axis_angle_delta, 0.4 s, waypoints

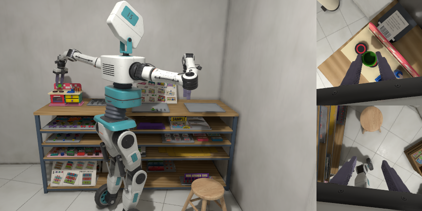R 352 -328 240, 0 0 -100, -48 -88 0, 70. L -164 844 194, -11 26 -96, 92 38 0, 38. Base. Camera -737 -1365 565, 61 75 -26, 78 -62 2

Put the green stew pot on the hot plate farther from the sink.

right position: 0.0 0.0 0.0; rotation: -0.96 -0.28 -0.04 0.1
left position: -3.7 1.8 -2.5; rotation: 0.15 0.13 0.98 4.0; gripper: 2.8
base: 0.0 0.0 0.0
